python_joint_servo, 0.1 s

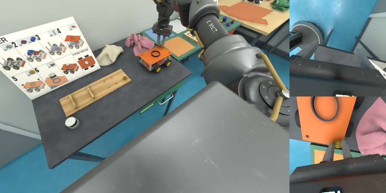R joints 100 35 -124 33 -81 28 151, 620 -546 872, 0 0 -100, 89 45 0, 23. L joints 135 52 -132 116 -75 21 -118, 450 400 962, 0 0 -100, 100 9 0, 110. Torso joints 642. Base. Head -36 58. Camera 107 -41 1324, 43 -31 -84, -58 -81 0
right.servo_j([1.742, 0.609, -2.157, 0.572, -1.417, 0.480, 2.632])
right.gripper.move(0.023)
left.servo_j([2.353, 0.910, -2.309, 2.027, -1.301, 0.371, -2.059])
left.gripper.move(0.110)
torso.move(0.642)
base.move(0.000, 0.000, 0.000)
head.move(-0.624, 1.005)

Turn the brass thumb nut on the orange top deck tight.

right.servo_j([1.742, 0.613, -2.150, 0.580, -1.418, 0.473, 2.637])
right.gripper.move(0.000)
left.servo_j([2.354, 0.910, -2.309, 2.028, -1.301, 0.371, -2.059])
